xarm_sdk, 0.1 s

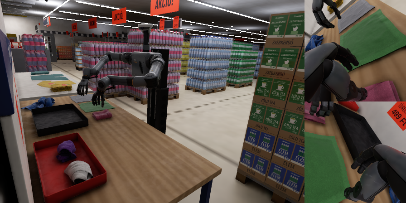R 553 -243 107, 5 5 -100, 73 68 7, 45, tips 17 16 124, 26 78 125, 6 78 124, -15 78 121. L 518 49 80, -1 1 -100, -15 99 1, 55, tips 17 -12 123, 27 -82 124, 6 -83 125, -16 -83 121. Base. Camera 1008 1384 537, -58 -76 -29, -80 60 4
right.set_servo_cartesian([553.5, -242.8, 107.4, 175.9, 0.0, 133.3])
right.set_gripper_position(399)
right.move_thumb(16.9, 16.1, 123.7)
right.move_index(26.3, 77.6, 124.9)
right.move_middle(5.6, 77.6, 124.5)
right.move_ring(-15.4, 78.1, 121.3)
left.set_servo_cartesian([517.8, 48.8, 80.1, 179.5, -0.3, -171.7])
left.set_gripper_position(484)
left.move_thumb(17.2, -11.8, 123.3)
left.move_index(26.8, -82.4, 124.5)
left.move_middle(5.6, -83.5, 124.7)
left.move_ring(-15.8, -83.3, 121.5)
base.move(0.0, 0.0, 0.0)

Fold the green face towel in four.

right.set_servo_cartesian([541.1, -243.1, 97.2, 178.2, -0.2, 129.3])
right.set_gripper_position(398)
right.move_thumb(16.8, 16.2, 123.7)
right.move_index(26.4, 77.4, 124.9)
right.move_middle(5.6, 77.8, 124.4)
right.move_ring(-15.5, 78.2, 121.3)
left.set_servo_cartesian([513.2, 43.2, 83.0, 179.5, -0.3, -165.7])
left.set_gripper_position(477)
left.move_thumb(16.2, -11.5, 123.3)
left.move_index(26.8, -81.8, 124.5)
left.move_middle(5.6, -82.9, 124.6)
left.move_ring(-16.0, -82.8, 121.5)
